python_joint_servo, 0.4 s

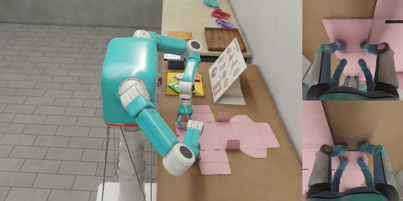R joints 44 62 -70 129 -120 73 118, 303 -226 14, 1 13 -99, -75 66 8, 36, tips 0 -24 123, 24 0 122, 0 25 123, -25 0 123. L joints 73 31 -95 118 -121 57 157, 293 12 27, 2 -31 -95, 67 71 -21, 45, tips 0 30 122, 28 0 122, 0 -28 123, -28 0 123. Torso joints 467. Base. Camera 91 -1432 1174, 1 83 -56, 100 1 2
right.servo_j([0.761, 1.081, -1.230, 2.245, -2.087, 1.268, 2.051])
right.gripper.move(0.036)
right.move_thumb(0.000, -0.024, 0.123)
right.move_index(0.024, 0.000, 0.122)
right.move_middle(0.000, 0.025, 0.123)
right.move_ring(-0.025, 0.000, 0.123)
left.servo_j([1.280, 0.533, -1.653, 2.057, -2.116, 0.998, 2.739])
left.gripper.move(0.045)
left.move_thumb(0.000, 0.030, 0.122)
left.move_index(0.028, 0.000, 0.122)
left.move_middle(0.000, -0.028, 0.123)
left.move_ring(-0.028, 0.000, 0.123)
torso.move(0.467)
base.move(0.000, 0.000, 0.000)

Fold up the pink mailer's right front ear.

right.servo_j([0.754, 1.079, -1.234, 2.235, -2.087, 1.257, 2.044])
right.gripper.move(0.037)
right.move_thumb(0.000, -0.025, 0.123)
right.move_index(0.025, 0.000, 0.123)
left.servo_j([1.252, 0.531, -1.663, 2.039, -2.133, 0.971, 2.730])
left.gripper.move(0.018)
left.move_thumb(0.000, 0.029, 0.123)
left.move_index(0.028, 0.000, 0.124)
left.move_middle(0.000, -0.028, 0.124)
left.move_ring(-0.028, 0.000, 0.124)
torso.move(0.466)
